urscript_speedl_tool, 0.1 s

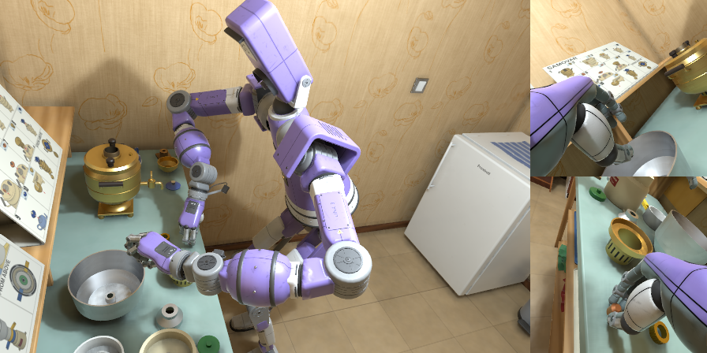R -102 885 885, 0 100 -1, -23 -1 -97, 10, tips 15 35 124, 24 60 125, 6 60 126, -10 41 58. L -197 708 630, -58 77 28, 69 64 -34, 34, tips 15 -23 124, 24 -71 125, 6 -71 125, -10 -40 66. Base. Camera 909, 9 56 83, 99 -16 0

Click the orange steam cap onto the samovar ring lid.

speedl(in_tool([-0.075, -0.027, -0.163, 0.00, 0.00, 0.00]), a=5) # right
rq_move(255) # right
set_thumb([0.000, 0.000, 0.000]) # right
set_index([0.000, 0.000, 0.000]) # right
set_middle([0.000, 0.000, 0.000]) # right
set_ring([0.000, 0.000, 0.000]) # right
speedl(in_tool([0.000, 0.000, 0.000, 0.00, 0.00, 0.00]), a=5) # left
rq_move(166) # left
set_thumb([0.000, 0.000, 0.000]) # left
set_index([0.000, 0.000, 0.000]) # left
set_middle([0.000, 0.000, 0.000]) # left
set_ring([0.000, 0.000, 0.000]) # left
set_base([0.000, 0.000, 0.00])
